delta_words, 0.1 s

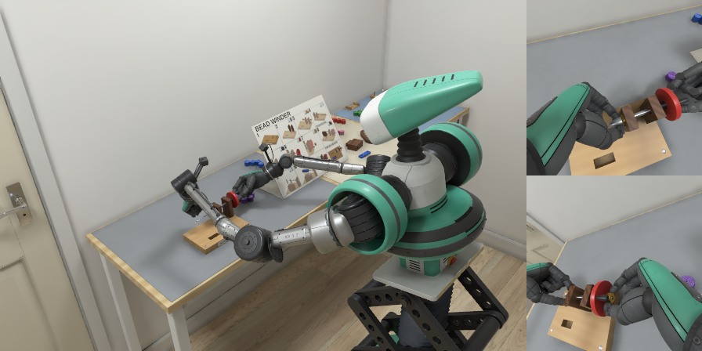R -155 895 1423, -56 44 -70, -67 25 69, 7, tips 14 31 125, 15 63 125, 7 44 67, -10 41 60, -22 41 54. L -239 895 1338, 57 81 14, 65 -34 -68, 3, tips 16 -34 124, 16 -58 126, 7 -45 63, -10 -43 55, -22 -42 51. Base. Camera 1773, -3 50 87, 100 6 0

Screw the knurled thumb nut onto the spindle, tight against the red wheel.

R right 2 tipaway 21 tipleft 21 close 3t501503499i500501500m499500507r500499506l501498505 L right 0 close 3t502479492i503521492m500500500r500500500l500500500 B500500500
